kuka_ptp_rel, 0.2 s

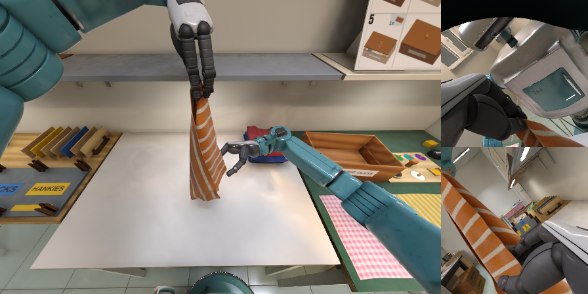R joints 56 26 -54 76 133 -76 0, 412 -10 985, -86 50 -14, 50 87 0, 20, tips 16 27 124, 21 62 126, 4 63 125. L joints 122 9 -89 54 -18 115 92, 404 36 1224, -24 -10 -97, 89 38 -26, 0, tips 15 -43 124, 22 -50 126, 5 -48 125. Torso joints 282. Base. Head 0 46. Camera 159 0 1338, 70 0 -72, 0 -100 0

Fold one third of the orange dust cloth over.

R: PTP_REL {A1 0.04, A2 -0.17, A3 -0.03, A4 -0.05, A5 -0.08, A6 0.10, A7 0.06}
R: GRIP(11.9)
R: SET_thumb({thumb_x -0.9, thumb_y 2.0, thumb_z 0.0})
R: SET_index({index_x 0.0, index_y -3.5, index_z 0.1})
R: SET_middle({middle_x 0.0, middle_y -3.0, middle_z 0.0})
L: GRIP(0.1)
